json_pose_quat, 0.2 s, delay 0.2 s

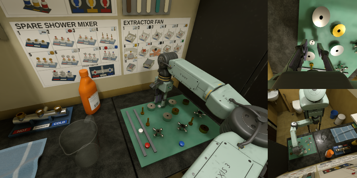R 705 -289 53, 0 0 -100, -96 -29 -1, 31. Base. Head -13 34. Camera 242 -21 488, 80 -19 -56, -23 -97 0
{"arm": {"position": [0.705, -0.289, 0.053], "rotation": [0.003, -0.802, 0.598, -0.001], "gripper": 0.031}, "base": [0.000, 0.000, 0.000], "head": [-0.236, 0.600]}

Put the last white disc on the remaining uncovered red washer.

{"arm": {"position": [0.706, -0.289, 0.032]}, "head": [-0.233, 0.600]}
